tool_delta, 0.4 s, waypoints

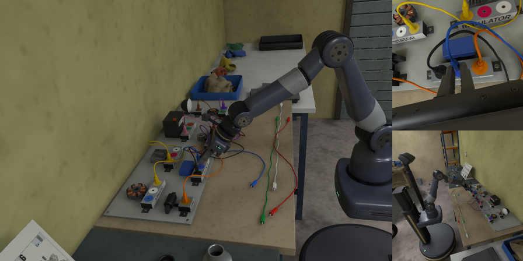R -47 623 962, -64 76 6, 11 2 99, 12. Base. Camera 684, -5 46 88, 99 11 0

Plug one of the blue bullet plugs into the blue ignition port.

R496501506501499500488 B500500500
